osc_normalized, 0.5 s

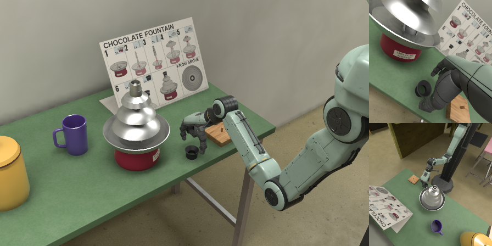R 662 -52 66, 0 0 -100, 100 0 0, 57, tips 19 4 149, 20 108 150, 8 53 89, -14 48 80. Camera -256 853 1128, 59 -54 -60, -65 -76 5

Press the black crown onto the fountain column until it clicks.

[-0.002, 0.008, -0.129, 0.000, 0.000, 0.000, 0.27, 0.000, 0.066, 0.000, 0.000, -0.070, 0.000, 0.000, 0.000, 0.000, 0.000, 0.000, 0.000]
